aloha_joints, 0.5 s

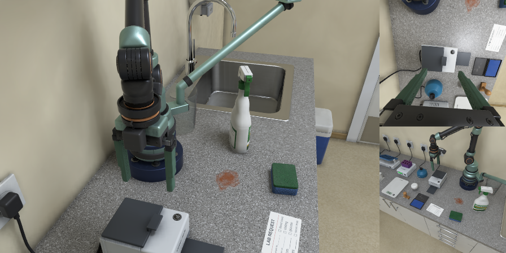R joints 22 -9 125 65 23, 283 -114 214, 0 0 -100, 71 70 0, 80. Camera 719 -250 633, -74 38 -55, 47 88 -1
[0.384, -0.163, 2.173, 1.135, 0.406, 1.00]

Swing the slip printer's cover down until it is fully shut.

done
